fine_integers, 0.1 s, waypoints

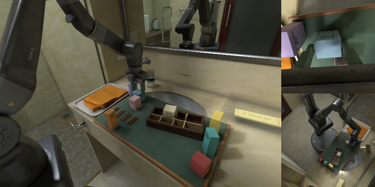R 596 107 81, 0 0 -100, 19 -98 0, 60. Camera 252 -449 463, 46 72 -52, 80 -59 -10
59559,10692,8117,31271,2987,-18,6046

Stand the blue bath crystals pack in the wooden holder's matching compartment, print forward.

59568,10667,8110,31226,3174,18,5894
